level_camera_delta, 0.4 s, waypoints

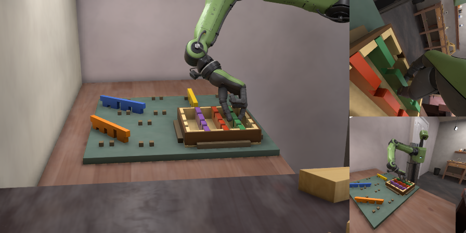R 166 417 1317, 2 81 -59, 100 4 8, 3, tips 23 37 126, 23 66 125, 6 43 74, -10 41 66. Base. Camera 483, 0 30 95, 100 1 0

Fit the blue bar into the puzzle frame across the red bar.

R501478499499497494514t494489499i495506501m500500499r500500500
